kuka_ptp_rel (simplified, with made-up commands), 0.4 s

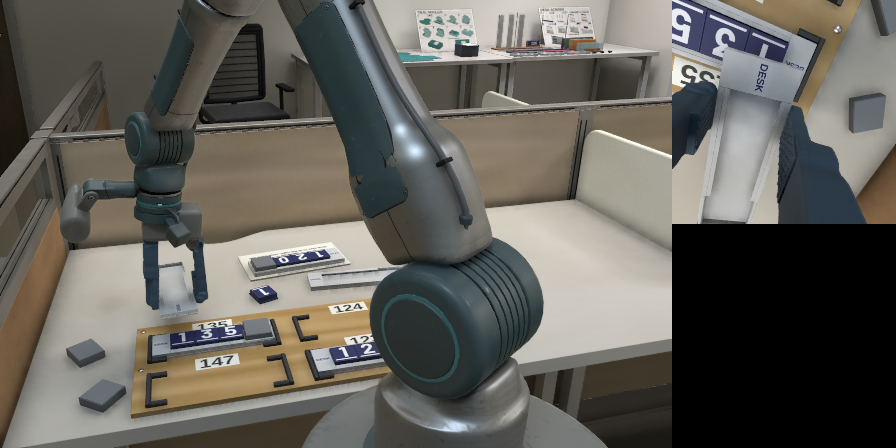R joints -23 26 113 10 38 20, 485 217 74, 1 12 -99, 9 99 12, 53. Torso joints 60. Base. Camera -378 313 532, 84 -38 -38, -42 -91 0

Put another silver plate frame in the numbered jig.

PTP_REL {A1 -4.31, A2 -6.41, A3 11.37, A4 -6.10, A5 -8.27, A6 51.59}
GRIP(44.1)
